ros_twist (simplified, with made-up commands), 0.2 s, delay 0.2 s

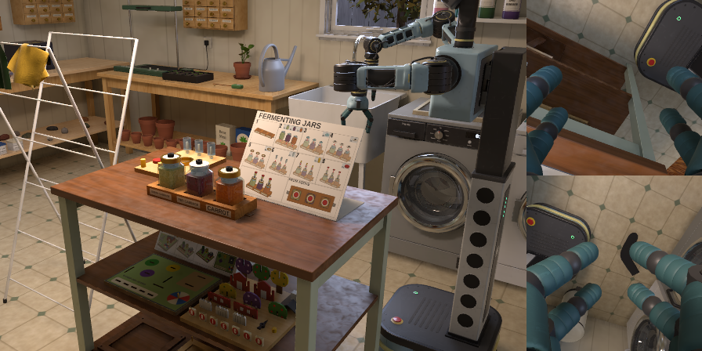R 470 -250 233, 0 0 -100, 39 -92 0, 22, tips 19 -19 131, 19 19 131, -19 19 131, -19 -19 131. L 416 4 154, 1 -1 -100, -90 -43 0, 76, tips 19 46 131, 19 -46 131, -19 -47 131, -19 46 131. Base. Camera -367 1902 678, 51 -79 -34, -84 -54 1

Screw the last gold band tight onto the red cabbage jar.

right_twist: {linear: {x: -0.003, y: 0.000, z: 0.002}, angular: {x: 0.00, y: 0.00, z: 0.00}}
right_gripper: {position: 0.022}
right_thumb: {thumb_x: 0.000, thumb_y: 0.000, thumb_z: 0.000}
right_index: {index_x: 0.000, index_y: 0.000, index_z: 0.000}
right_middle: {middle_x: 0.000, middle_y: 0.000, middle_z: 0.000}
right_ring: {ring_x: 0.000, ring_y: 0.000, ring_z: 0.000}
left_twist: {linear: {x: -0.003, y: 0.000, z: 0.001}, angular: {x: 0.00, y: 0.00, z: 0.00}}
left_gripper: {position: 0.077}
left_thumb: {thumb_x: 0.000, thumb_y: 0.000, thumb_z: 0.000}
left_index: {index_x: 0.000, index_y: 0.000, index_z: 0.000}
left_middle: {middle_x: 0.000, middle_y: 0.000, middle_z: 0.000}
left_ring: {ring_x: 0.000, ring_y: 0.000, ring_z: 0.000}
cmd_vel: {linear: {x: 0.121, y: -0.039}, angular: {z: 0.09}}
